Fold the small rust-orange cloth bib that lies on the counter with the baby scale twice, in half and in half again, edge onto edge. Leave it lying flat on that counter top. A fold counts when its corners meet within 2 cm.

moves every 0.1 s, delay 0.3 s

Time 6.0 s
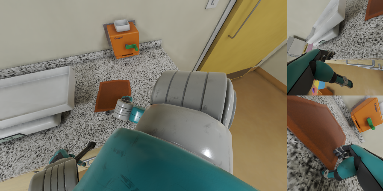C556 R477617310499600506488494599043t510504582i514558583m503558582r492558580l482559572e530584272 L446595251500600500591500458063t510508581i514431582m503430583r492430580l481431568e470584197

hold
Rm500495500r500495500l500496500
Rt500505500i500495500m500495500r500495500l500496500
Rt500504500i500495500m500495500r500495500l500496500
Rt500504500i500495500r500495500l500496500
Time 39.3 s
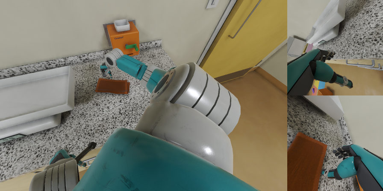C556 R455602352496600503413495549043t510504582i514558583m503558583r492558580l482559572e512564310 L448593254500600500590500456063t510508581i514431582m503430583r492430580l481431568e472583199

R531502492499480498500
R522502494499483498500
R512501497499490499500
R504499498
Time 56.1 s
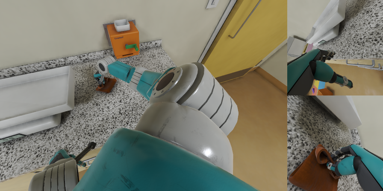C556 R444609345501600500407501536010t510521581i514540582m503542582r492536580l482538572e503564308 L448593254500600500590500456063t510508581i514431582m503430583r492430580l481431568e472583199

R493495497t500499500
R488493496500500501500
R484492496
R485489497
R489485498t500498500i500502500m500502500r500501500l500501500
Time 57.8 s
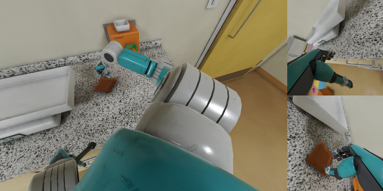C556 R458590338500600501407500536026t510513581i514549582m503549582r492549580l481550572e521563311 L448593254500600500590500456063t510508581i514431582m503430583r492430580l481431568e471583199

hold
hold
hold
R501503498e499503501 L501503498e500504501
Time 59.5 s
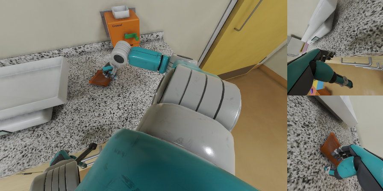C556 R462590336501600500407501536026t510513581i514549582m503549582r492549580l481550572e530557314 L447593254500600500590500456063t510508581i514431582m503430583r492430580l481431568e470584199

R479496514503501498500r500510500
R469496519504502497500
R463497522504502497500t500497500i500503500
R462503523504501497500l500501500
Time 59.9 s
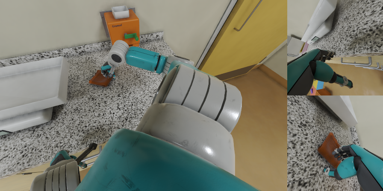C556 R459589338502600502407501537037t510507582i514554583m503555583r492555581l481556572e527558314 L447593254500600500590500456063t510508581i514431582m503430583r492430580l481431568e470584199

R466509521505501497500
R477515513505501497500
R489518505504501497500
R498515501503501498500
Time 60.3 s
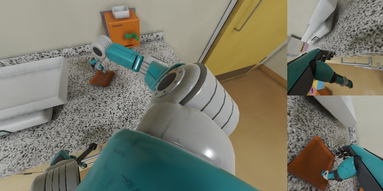C556 R444590348507600507408504539047t510503582i514559582m503559582r492559580l481561571e508558314 L447594254500600500590500456063t510508581i514431582m503430583r492430580l481431568e471584199

R501510499
R501505498
hold
R501499498
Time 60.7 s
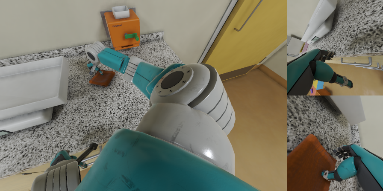C556 R440597351511599512409505540047t510503582i514559582m503560582r492559580l481561572e497557312 L448593254500600500590500456063t510508581i514431582m503430583r492430580l481431568e471584199

hold
R502499498499500500500t500507500i500494500m500495500r500495500l501496501
R503500498496501502500l501495501
R504500498494501503500t500507500i500494500m500495500r500495500l500495500
R504500498494500503500t500505500i500495500m500495500r500495500l500496500
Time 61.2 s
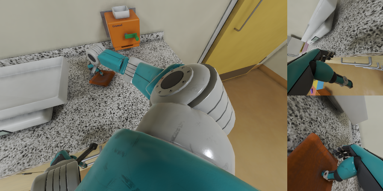C556 R439598351511599512409505540047t510503582i514559582m503559582r492559580l481560572e497558311 L447594254500600500590500456063t510508581i514431582m503430583r492430580l481431568e471584199

R504499497496500502500t500505500i500495500m500495500r500495500l500497500
R504498497497500502500i500495500m500495500r500495500l500496500
R504498497497500502500t500504500i500495500m500495500r500495500l500496500
R504499497497500501500t501504500i500496500m500495500r500495500
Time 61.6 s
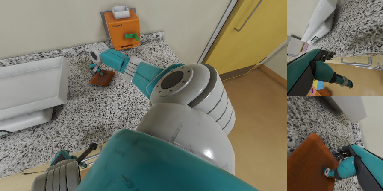C556 R440598351507600504409505540033t510509582i514552583m503553583r492553580l482554572e497558311 L447594254500600500590500456063t510508581i514431582m503430583r492430580l481431568e471584199

R505500497497500501500i500496500m500495500r500495500l500496500
R505499496t500504500i500496500m500495500r500495500l500496500
R504499496i500495500m500495500r500495500l500496500
R504499497t500503500i500495500m500495500r500495500l500495500
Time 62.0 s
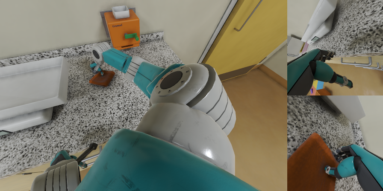C556 R442598351505600499409505540023t510514582i514546583m503547583r492546580l482550572e498558312 L447594254500600500590500456063t510508581i514431582m503430583r492430580l481431568e471584199

R504499497t501504500i500495500m500495500r500494500l500495500
R504499496i500495500m500495500r500494500l500494500
R504499496t500504500i500494500m500495500r500494500l500494500
R504499497t500505500i500493499m500494499r500494500l500494500
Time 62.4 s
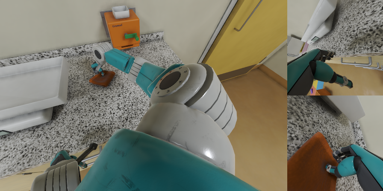C556 R443598350505600498409505540015t509517582i514541583m503541583r492540581l482544572e500559312 L447594254500600500590500456063t510508581i514431582m503430583r492430580l481431568e471584199

Ri500493499m500494499r500494499l500494500
R502499498t501507499i500493498m500494499r500494499l500494500
R502498498t501508499i499493498m500494499l501494500
R502495498t500504499i499493498m500494499
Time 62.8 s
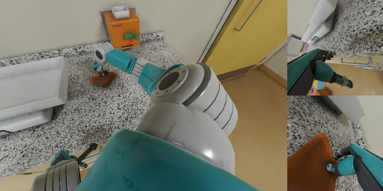C556 R444598349505600498409505540009t509518583i514537584m503537583r491534581l481537572e502559312 L447594254500600500590500456063t510508581i514431582m503430583r492430580l481431568e471584199

R502490497m500493499
R502487497t501508498i499497499m500497498
R503486497t502517496i499494498m500496497
R503490498t502523492i499492496m501495496
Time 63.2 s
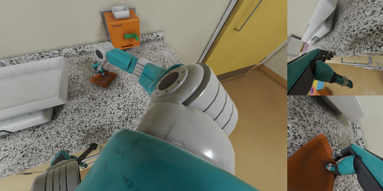C556 R445597349505600498409505540007t509517583i514534583m503533584r491529580l482531573e503559313 L447594254500600500590500456063t510508581i514431582m503430583r492430580l481431568e471584199

Rt503524491i499490495
Rt503523491m501493496
Rm500492496
hold
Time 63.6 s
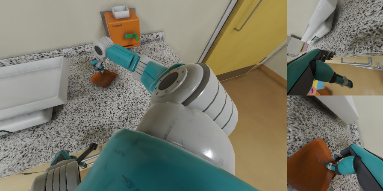C556 R445593349505600498409505540002t510520583i515532582m503533584r491529580l482530572e504558314 L447594254500600500590500456063t510508581i514431582m503430583r492430580l481431568e471584199

Ri499489495
R501499498500501500500
R503496499500503500500
R505494500500504500500
R508497501500505500500t502523491i497489495m501491496
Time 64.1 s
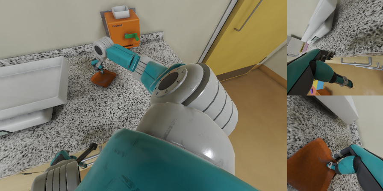C556 R445593349505600498409505540002t510521583i514533583m503533584r491529580l482530572e505558314 L447594254500600500590500456063t510508581i514431582m503430583r492430580l481431568e471584199

R510501501500505500500
R509506501500505500500
R506509500500506500500t503524490i498489494
R503509499500506500500i498488494m502491495
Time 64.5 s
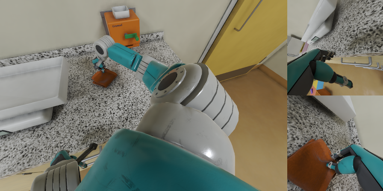C556 R447592350504600498411505546001t510521583i515532583m501533584r491529580l482530572e506558314 L447594254500600500590500456063t510508581i514431582m503430583r492430580l481431568e471584199

R502507499500505500500
Rm502491495
hold
hold
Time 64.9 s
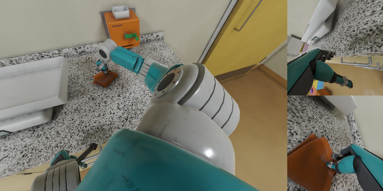C556 R449596350504600497415505553001t509522583i514533583m503533584r491529580l482530572e508560313 L447594254500600500590500456063t510508581i514431582m503430583r492430580l481431568e471584199

hold
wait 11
R499498498t503521491i499489495m502493496r500501501l499501500
R498497499t502509497i501500500m501503499r498510502l497508502
R497497500t501491500i500517501m501517500r498522502l497522502
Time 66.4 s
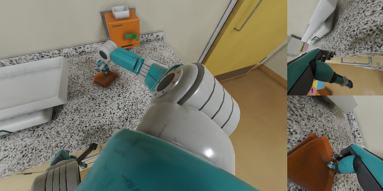C556 R449596351504600497416505554001t509522583i513533583m501532584r491529580l482530572e508560313 L447594254500600500590500456063t510508581i514431582m503430583r492430580l481431568e471584199

R496497500t500482499i499521500m500522499r500524500l499527500
R496497500t500479499i499524498m501521498r502519499l502520498
R496497501t500487499i499513498r502510498l502510498
R496497501t500495499i500505499m501505499r501505499l502505499
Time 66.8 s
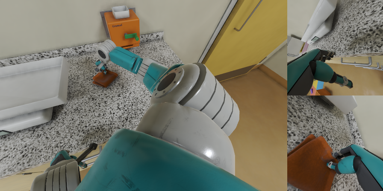C556 R448596351504600497416505554012t510520583i515541584m501542584r489543582l479543575e507560313 L447594254500600500590500456063t510508581i514431582m503430583r492430580l481431568e471584199

R495496502m501501500
R495494502t500501500
R495491502
R497485501
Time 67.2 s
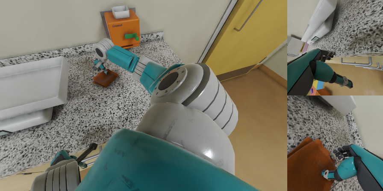C556 R446595352504600497416505554045t510503582i514558582m502558582r491557580l482559572e504559313 L447594254500600500590500456063t510508581i514431582m503430583r492430580l481431568e471584199

R500479499
R506475493501499501500
R514475487501497502500
R524478480501496502500
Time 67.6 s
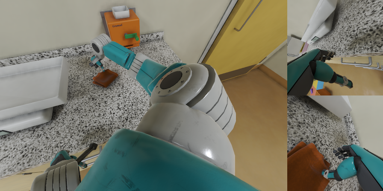C556 R444590353504600497416505554044t510504582i514558582m503558582r491558580l482558572e501556314 L447594254500600500590500456063t510508581i514431582m503430583r492430580l481431568e471584199

R531481474501496502500
R534484470501496501500
R533486470501496501500
R527490474501496501500
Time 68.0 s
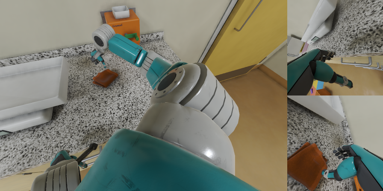C556 R451581348502600499414503551044t510504582i514558582m503558582r491558580l482558572e510556316 L447594254500600500590500456063t510508581i514431582m503430583r492430580l481431568e471584199

R520493481500496501500
R511496489500497501500
hold
hold
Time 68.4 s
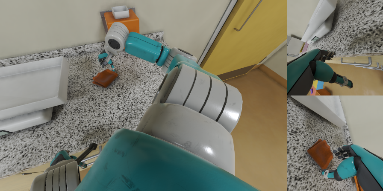C556 R463576337500600500411500546044t510504582i514558582m503558582r491558580l482558572e528554316 L447594254500600500590500456063t510508581i514431582m503430583r492430580l481431568e470584199

hold
R494503506500502499500
R487506515499504499500
R482510521499505499500
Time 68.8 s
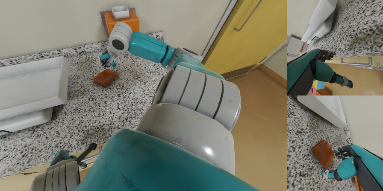C556 R464575336500600500410500544044t510504582i514558582m503558582r491558580l482558572e531553316 L447594254500600500590500456063t510508581i514431582m503430583r492430580l481431568e470584199

R479513523499505499500
R479517522499505498500
R481520521500504498500
R484525517500504498500
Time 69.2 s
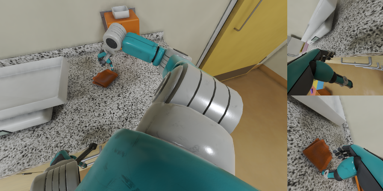C556 R458579343501600498413502549044t510504582i514558582m503558582r491558580l482558572e524554317 L447594254500600500590500456063t510508581i514431582m503430583r492430580l481431568e470584199

R487528513499505499500
R492525508499505499500
R497519503500504498500
R500514500500503499500
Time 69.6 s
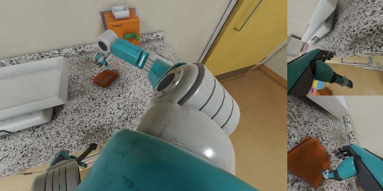C556 R451589352504600497416505554044t510504582i514558582m503558582r491558580l482558572e511557315 L447594254500600500590500456063t510508581i514431582m503430583r492430580l481431568e471584199

R501509498
R502504498
R501501498
hold
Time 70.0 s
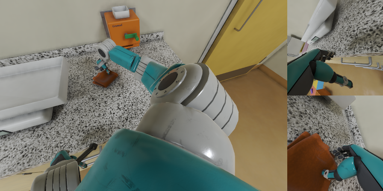C556 R449597353505600496419507559044t510504582i514558582m503558582r491558580l482558572e505559313 L447594254500600500590500456063t510508581i514431582m503430583r492430580l481431568e471584199

R501499498
Rt500506500i500493500m500495500r500495500l499497500
R502499498l499496500
R503499497t500506500m500495500r500495500l500497500
Rt500505500i500495500m500495500r500495500l500500499
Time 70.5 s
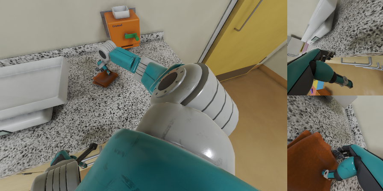C556 R449598353505600496419507559044t510504582i514558582m503558582r491558580l482558572e505559313 L447594254500600500590500456063t510508581i514431582m503430583r492430580l481431568e471584199

R503499497t500504500i500496500m500495500r500495500l500502499
R503499497t500504500i500496500m500495500r500495500l499502498
R503499497t500504500i500496500m500495500r500494500l499507498
R503499497t500504500i500496500m500495500r500494500
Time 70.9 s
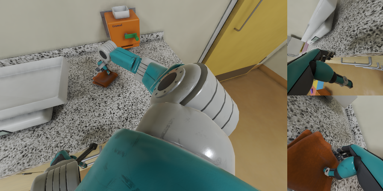C556 R450598353505600496419507559031t510510582i514550582m503552583r491552581l483552574e506559313 L447594254500600500590500456063t510508581i514431582m503430583r492430580l481431568e471584199

R503499496t500504500i500496500m500495500r500494500
Rt500504500i500496500m500495500r500494500
R502499497t500504500i500496500m500495500r500494500
R503499497t500504500i500496500m500495500r500494500
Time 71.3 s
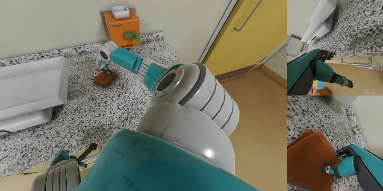C556 R450598353505600496419507559021t510514582i514545582m503545583r492545581l482558572e507560313 L447594254500600500590500456063t510508581i514431582m503430583r492430580l481431568e471584199

R503499497t500499500i500496500m500495500r500494500
R503499497i500496500m500495500r500494499
R502499497i500495500m500494500r500494499
R502499497i500495500m500494500r500494500
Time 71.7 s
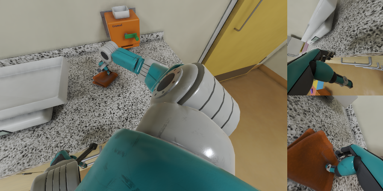C556 R451598352505600496419507559013t510518582i514541583m503540583r491538581l482559572e508560313 L447594254500600500590500456063t510508581i514431582m503430583r492430580l481431568e471584199

Ri500495500m500494499
Ri500494499m500493499
R501498498i500494498
R502493498t500506499i500497499m500498499l500498500
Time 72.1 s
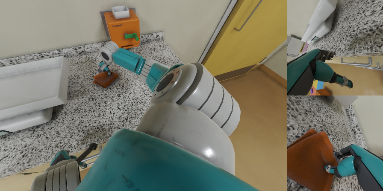C556 R452598351505600496419507559011t510514582i514536583m503535584r491531581l482559572e509560313 L447594254500600500590500456063t510508581i514431582m503430583r492430580l481431568e471584199

R503489497t501514497i499495498m501497497
R504485496t501520495i499493497m501496497
R504484496t502520494i498491496m501494496l500498501
R503489497
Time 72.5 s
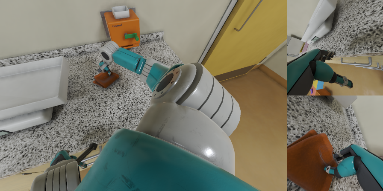C556 R452597351505600496419507559009t510513582i514532582m502531584r491528581l482559572e510560314 L447594254500600500590500456063t510508581i514431582m503430583r492430580l481431568e471584199

Rt501519494m499492496
Rl500501500
hold
Rt501520494m498492496
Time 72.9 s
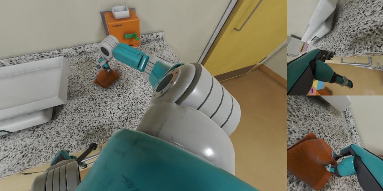C556 R453592351505600496419507559005t511517582i517531582m505532584r491528581l482556572e512559315 L447594254500600500590500456063t510508581i514431582m503430583r492430580l481431568e471584199

hold
Ri495491496
Rt501520493
Ri495490495
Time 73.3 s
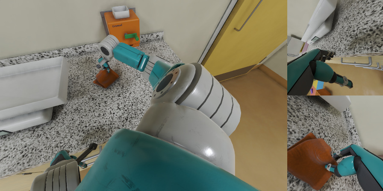C556 R453591351505600496419507559005t511517582i517531582m505532584r491528581l482557572e512559315 L447594254500600500590500456063t510508581i514431582m503430583r492430580l481431568e471584199

hold
R500499498t502518494i497492496m501494497r500502500
R499499499t501506498i499503500m499506500r498512502l500502500
R498499499t500491500i500520502m499519500r498525501l500503499
R497498499t501484500i501525501m500525499r501528499
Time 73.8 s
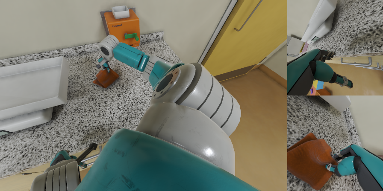C556 R453591351505600496419507559004t510517582i515532582m502532584r491528581l482557572e512559315 L447594254500600500590500456063t510508581i514431582m503430583r492430580l481431568e471584199

R497498499t500482499i500525498m501520498r501519499l501502499
R497498500t500490499i499513498m501512498r501507499
R497498501t500497500i500504499r501504499
R497498502
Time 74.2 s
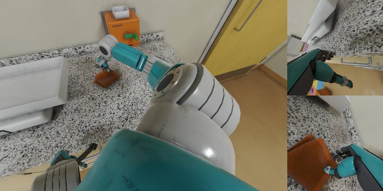C556 R452591351505600496419507559035t510508583i514552584m502552584r491554582l481559572e511559315 L447594254500600500590500456063t510508581i514431582m503430583r492430580l481431568e471584199

R496497502
R495496502
R495494502
R496491502
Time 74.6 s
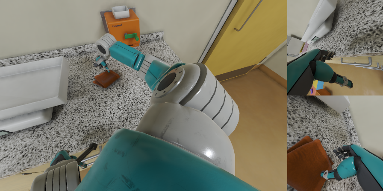C556 R450591352505600496419507559048t510501582i514560583m503560582r492560580l482559572e508558315 L447594254500600500590500456063t510508581i514431582m503430583r492430580l481431568e471584199

R498488501
R500484499
R504480495501499500500
R510479489501498501500
